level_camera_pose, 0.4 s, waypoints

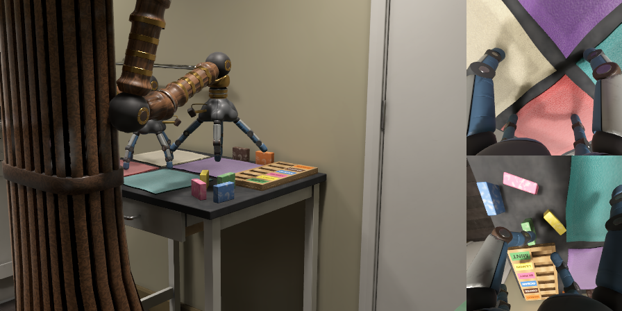R -48 394 1955, 0 100 0, 4 0 100, 51, tips 0 -38 179, 146 0 158, 0 33 179, -146 0 158. L -316 484 2271, 0 100 0, 76 0 -65, 195, tips 0 110 179, 110 0 179, 0 -110 179, -110 0 179. Base. Camera 1327, 0 20 98, 100 0 0
R488599739500600500504500600051t500500500i500500500m500500500r500500500 L421621818500600500576500435195t500500500i500500500m500500500r500500500 B500500500

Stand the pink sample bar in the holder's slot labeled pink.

R484599731500600500529500596045t500506500i501500500m500498500r499500500
